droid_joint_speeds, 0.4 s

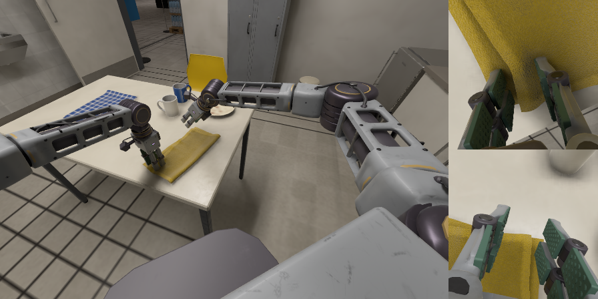R joints 87 42 -97 81 -101 41 16, 785 -177 849, 57 30 -76, 47 -88 0, 42. L joints 89 15 -103 68 95 -78 -8, 653 21 785, -1 -1 -100, -88 -48 1, 38. Torso joints 237. Camera 102 -35 1326, 65 -30 -70, -42 -91 0

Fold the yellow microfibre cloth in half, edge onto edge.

[0.00, 0.00, 0.00, 0.00, 0.00, 0.00, 0.00, 0.62, 0.03, 0.01, -0.04, 0.07, -0.11, 0.04, 0.08, 0.61, 0.000]
